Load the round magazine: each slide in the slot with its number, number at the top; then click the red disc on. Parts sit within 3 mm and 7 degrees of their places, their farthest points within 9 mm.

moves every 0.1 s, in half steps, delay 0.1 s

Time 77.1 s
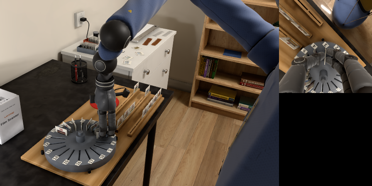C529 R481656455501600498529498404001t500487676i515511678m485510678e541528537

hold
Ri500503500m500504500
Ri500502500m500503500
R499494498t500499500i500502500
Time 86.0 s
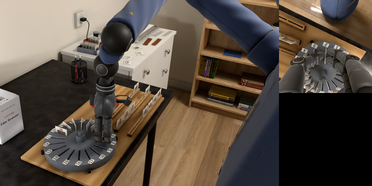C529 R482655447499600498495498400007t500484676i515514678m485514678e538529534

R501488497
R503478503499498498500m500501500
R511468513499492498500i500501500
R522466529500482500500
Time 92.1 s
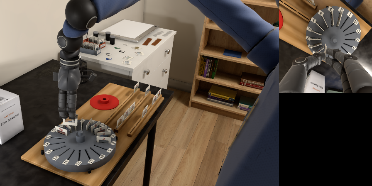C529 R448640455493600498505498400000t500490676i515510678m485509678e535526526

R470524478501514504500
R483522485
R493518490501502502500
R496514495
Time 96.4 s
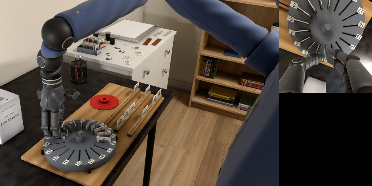C529 R440653451499600497494497400011t500483676i515516678m485516678e523536517

R536458526500482500500
R556468543502472499500e545466544
R576482560502460499500e559464559
R590492572502452499500e570468570
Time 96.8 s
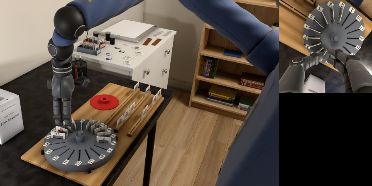C529 R448646458499600498511498401011t500483676i515516678m485516678e530530524

R599496580501448497500e579472576
R601498579501446497500e582474575
R598498578502446499500e583476570
R599498580502446499500e589480568
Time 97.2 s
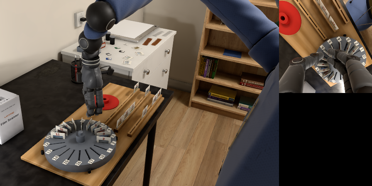C529 R469646475499600499548500412011t500483676i515516678m485516678e548522540

R598498578501448497500e592482565
R598498578501448497500e595486562
R590500572502452499500e591490557
R581504563502458499500e581496550
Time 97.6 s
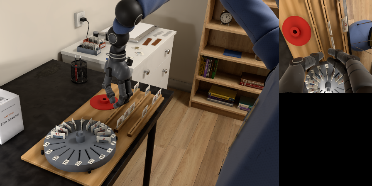C529 R491646493499600500578501438011t500483676i515516678m485516678e568518554

R563514547502466499500e558506538
R542524533501476497500e534514529
R528532521501486497500e515520520
R514534510502492499500e500522515
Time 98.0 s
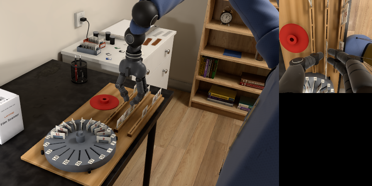C529 R502649502499600500590501456011t500483676i515516678m485516678e582518563

R508528504e493520511
R502518499e494514508
R501510497500500500500
R501504497
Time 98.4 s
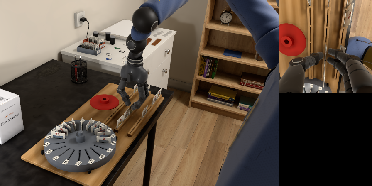C529 R504656504499600501591501459011t500483676i515516678m485516678e582522565

hold
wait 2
Rt500504500i500495500m500495500
hold
Rt500504500m500495500
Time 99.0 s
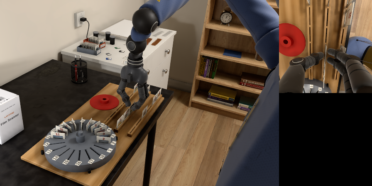C529 R504657504499600501591501459007t500484676i515514678m485514678e582522565

Rt500504500i500495500m500494500
Rt500504500i500495500
Rt500504500
Rt500503499i500499499m500498499
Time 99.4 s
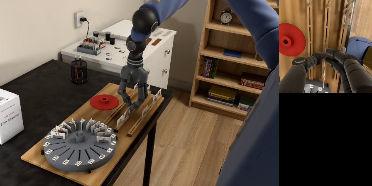C529 R504656504499600501591501459000t500488677i515509678m485509679e582522565

Rt500507496i500496497m500494496
Rt500511494i500492496m500491495
hold
R501496497
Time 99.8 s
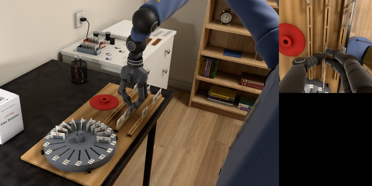C529 R504657504499600500591501459000t500489676i515509678m485509678e582522565

R501482497i500492497
R499464498
R499440498
R498426494e527462487
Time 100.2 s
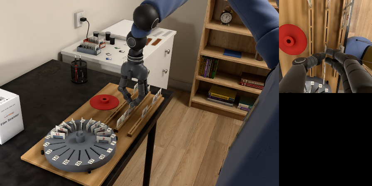C529 R504651504499600500591501459000t500489676i515509678m485508678e583520565

R491432486500504500500e515464483
R480448477500508500500e494476481
R461468462499514498500e467490477
R446484448497522499500e444500469
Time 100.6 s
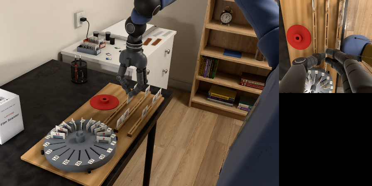C529 R501639501498600500590502456000t500489676i515509678m485508678e586513561

R432494431498528501500e427506462
R423496424496530501500e420510458
R418498421496532501500
R418498421497532503500
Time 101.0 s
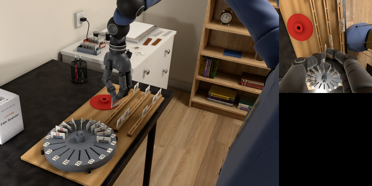C529 R486637487499600498578500438000t500489676i515509678m485508678e571513552

R420498418497532503500e422520451
R420498418497532503500e424518446
R420498420497532505500e426522446
R420498420497532505500e428524445
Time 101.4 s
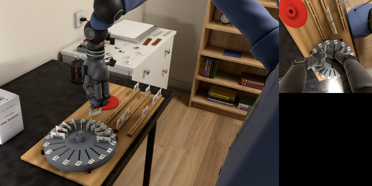C529 R468637469497600496561499421000t500489676i515509678m485508678e553516540

R418498419497532505500e429526441
R421500422497530505500e435526441
R430508430497528503500e441530445
R443514440497522503500
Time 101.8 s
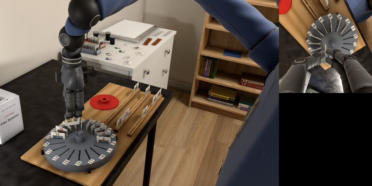C529 R451638453495600495541498409000t500489676i515509678m485508678e538521526

R456522455499518504500
R469530468499512504500
R481530481499508503500
R490528488
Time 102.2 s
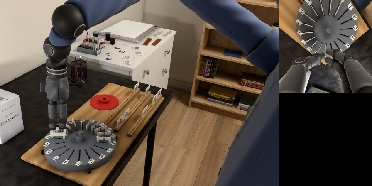C529 R442644444493600495530498405000t500489676i515509678m485508678e529527518

R496520495501502502500
R499510496
R501504497
hold
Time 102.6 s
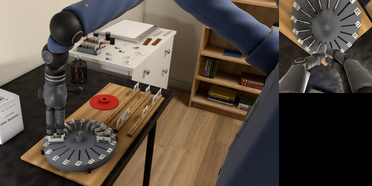C529 R440648443492600495528498404000t500489676i515509678m485508678e526530517

hold
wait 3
R504502499
R506506498
R506508500
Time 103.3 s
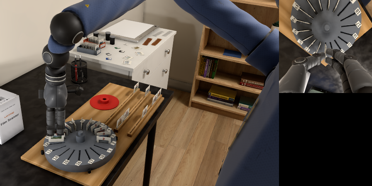C529 R441648443492600495528498404000t500489676i515509678m485508678e526531517

R504508501i500491496m500492497
R499508498501500496500
R496508495503500491500
R494508495503500491500
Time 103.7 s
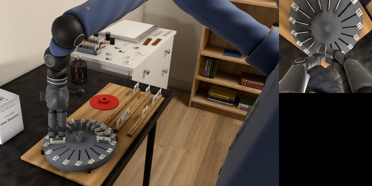C529 R442650443493600495528497404000t500489676i515509678m485508678e526532518

R494508495502500493500
R497508499503500495500
R497510499503500495500
R499510496e491504484
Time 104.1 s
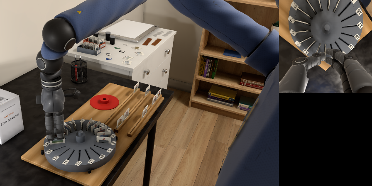C529 R441653443499600497528497404000t500489676i515509677m485509678e523533513

R501510496
R501508497
hold
hold
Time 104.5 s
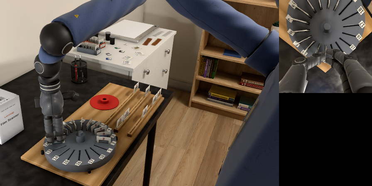C529 R440655443500600498528498404000t500489676i515509677m485509678e521534511

hold
Rt500506498i500495498m500495498
Rt500501500i500499500m500499500
Rt500499500i500501500m500501500
Rt500498500i500503500m500503500
Rt500497499i500504499m500504499
Rt500496500i500504500m500504500
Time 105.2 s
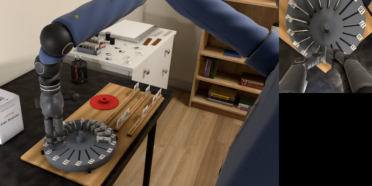C529 R440655443500600498528498404001t500487676i515510678m485510678e521534511

Rt500497500m500504500
Ri500503500m500503500
R499496498t500499500i500502500
R499488498
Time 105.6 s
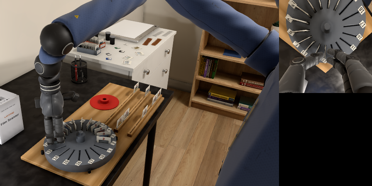C529 R440655443500600498528498404008t500484676i515514678m485515678e521534511

R504474501500498500500t500499500m500501500
R513460508500496500500
R527456519502490499500
R544466534502480499500
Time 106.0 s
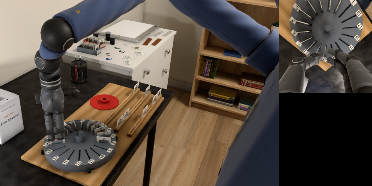C529 R441651444500600497530498404010t500483676i515515677m485516678e523531512

R562478550500474500500
R579490563500468500500e557472568
R587496569502464499500e563470568
R589498570502462499500e568474569
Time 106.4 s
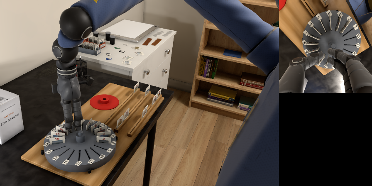C529 R454646454500600498547499412010t500483676i515515677m485516678e534524523

R589498568502462499500e570480568
R589498570502462499500e574480567
R587498571501462497500e575482564
R587498571501462497500e578484561
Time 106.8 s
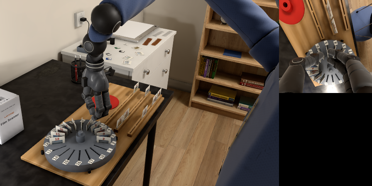C529 R473646470499600500570501428010t500483676i515515677m485516678e550518538

R584500566502464499500e577488559
R575502558502468499500e571494553
R561510546500474500500e556502543
R544522534500482500500
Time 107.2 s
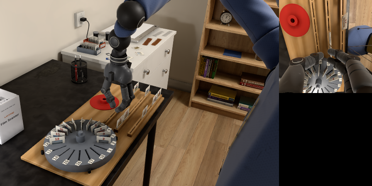C529 R491646485498600500586501450010t500483676i515515677m485516678e567515551

R530530522501488497500
R516534512501492497500
R506530505
R504522499
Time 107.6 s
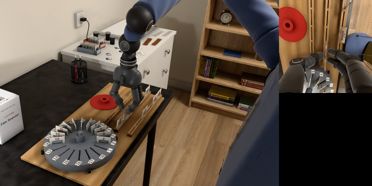C529 R498653491499600500591501459010t500483676i515515677m485516678e571518557

R501514497
hold
hold
R501498497
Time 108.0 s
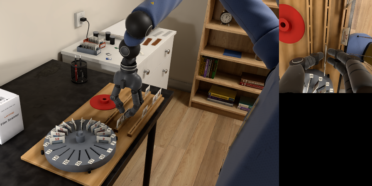C529 R498657491499600500591501459010t500483676i515515677m485516678e570520557

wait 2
Rt500501500i500499500m500498500
Rt500504500i500496500m500496500
Rm500496500
Rt500504500m500496500
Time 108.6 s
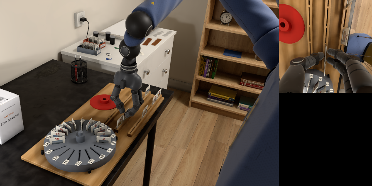C529 R498657491499600500591501459006t500485676i515514678m485514678e570520557

Rt500504500i500496500m500496500
Rt500504500m500496500
R499496498t500504500i500496500m500495500
R499486498t500501500i500499500m500499500
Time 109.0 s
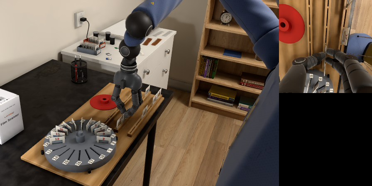C529 R498657491499600500591501459000t500488677i515511678m485510678e570520557

R501470497t500505497i500496498m500496498
R501446497t500509495i500493497m500493496e525470492
R499426496t500511495i500492497m500492496e532458488
R493428490500502500500i500492497m500492497e523464486
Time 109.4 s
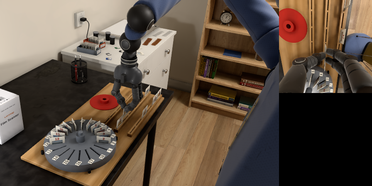C529 R498651491499600500591501459000t500489676i515510678m485509678e573517557

R484444482500504500500
R468466466499508498500m500492497
R451480451497512499500
R435490433498518501500e437506459
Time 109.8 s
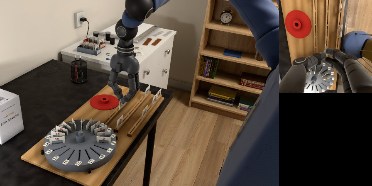C529 R493638486499600500589501455000t500490676i515509678m485509678e574510552

R425496423496522501500e426510450
R421498416496522501500e422514447
R419498416497522503500e425520448
R417498417497522503500e426522446
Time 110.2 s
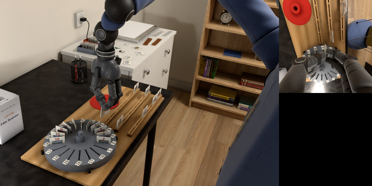C529 R477638470499600497581499442000t500490676i515509678m485509678e559512541

R420498418497522503500e430522444
R422500418497522503500e432526444
R421498416495522504500e435526441
R427504422495520504500
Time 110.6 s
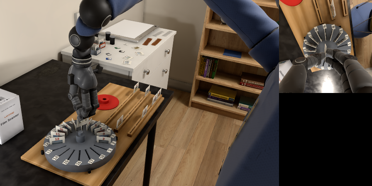C529 R459638452497600495570498429000t500490676i515509678m485509678e543516527

R438512436497516505500
R451522451499514504500
R465530463499510503500
R478532476499506503500
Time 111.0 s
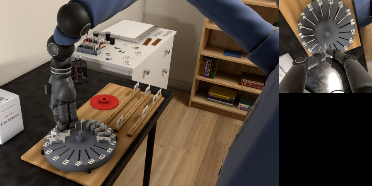C529 R447641439495600494561498421000t500490676i515509678m485509678e531522516

R488528487
R496520493
R501512496
R501506497
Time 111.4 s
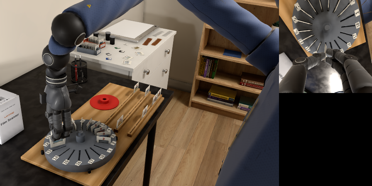C529 R444647437494600493560498420000t500490676i515509678m485509678e526527513

R501502497
hold
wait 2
R502500499
R502504499
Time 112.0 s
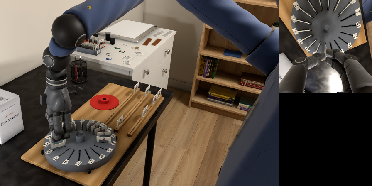C529 R444648437494600493560498420000t500490676i515509678m485509678e526527514

R504508499498502501500
R504508501
R504508501502500499500
R499508496505500496500
